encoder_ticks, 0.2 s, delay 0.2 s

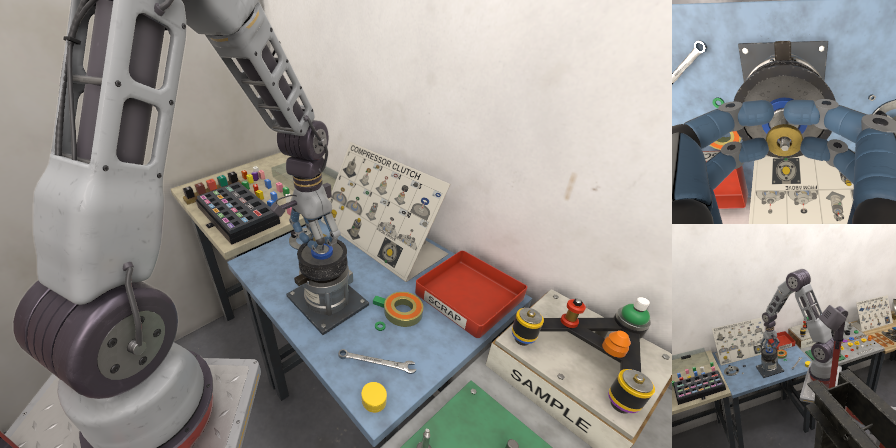R joints 26 24 125 0 31 -67, 644 -190 205, 0 0 -100, 75 66 0, 7, tips 18 -15 128, 18 8 127, -18 22 130, -18 -22 130. Torso joints 479. Base. Camera -16 -313 709, 82 9 -56, 7 -100 -6
2340,2326,3465,2051,2399,1285,7,18,-15,128,18,8,127,-18,22,130,-18,-22,130,479,0,0,2048

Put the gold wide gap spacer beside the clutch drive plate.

2294,2307,3417,2050,2467,1332,6,18,-15,128,18,8,127,-18,13,127,-18,-13,127,479,0,0,2048
